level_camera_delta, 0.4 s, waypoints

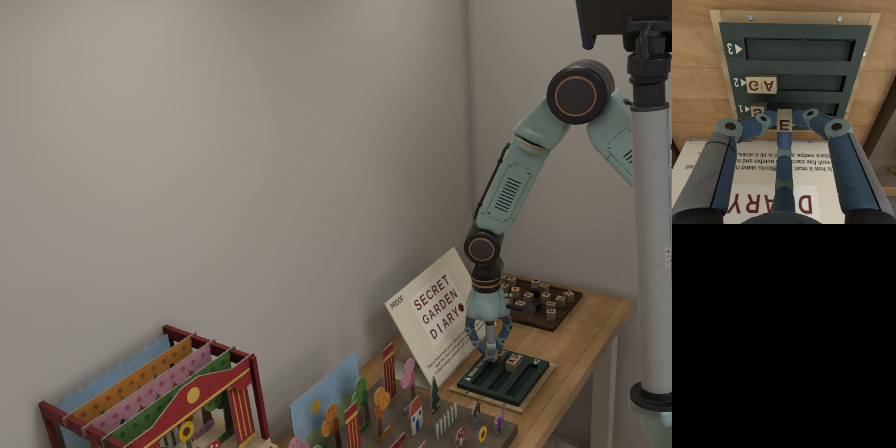R 237 884 1333, 3 100 -1, -91 2 -41, 16, tips 0 -16 147, 15 9 147, -11 7 146. Base. Camera 943, -4 39 92, 99 10 0

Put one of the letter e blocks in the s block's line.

R499501499499499500485t500505498i494494497m501499500 B500500500
